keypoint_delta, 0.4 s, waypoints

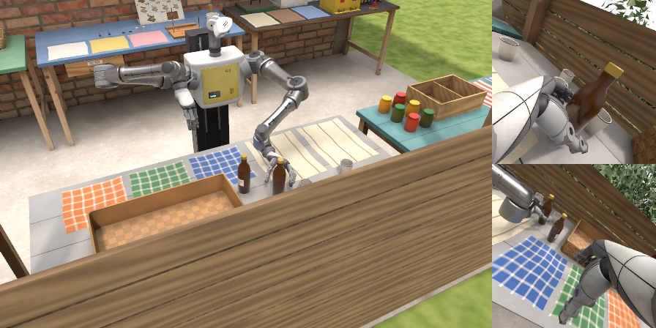R -253 946 1514, 0 100 0, 42 0 -91, 104, tips 9 -10 133, 25 112 135, 7 113 135, -11 113 131. L 148 1109 1275, -16 41 -90, -98 0 18, 91, tips 10 2 134, 25 -104 135, 6 -105 135, -11 -105 131. Base. Camera 1188, 0 62 78, 100 0 0

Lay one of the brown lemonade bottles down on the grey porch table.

R500500500500500500500500500 L501499500506501499495501500t500497500i500504500m500504500r500504500 B500500500
